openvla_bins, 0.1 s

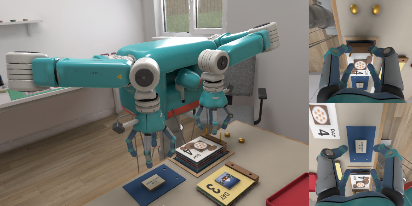R -7 132 604, 7 93 36, 12 -36 92, 80, tips 0 -47 123, 47 0 123, 0 47 123, -47 0 123. L 193 76 751, 9 93 35, 99 -4 -14, 54, tips 0 34 123, 34 0 123, 0 -33 123, -35 0 123. Base. Camera 1308, -8 -93 -36

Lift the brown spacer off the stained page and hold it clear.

128 128 128 128 128 128 163 128 128 128 128 128 128 128 128 128 128 128 128 129 137 131 128 128 128 93 128 126 128 128 128 128 128 128 128 129 128 128 128 128 128
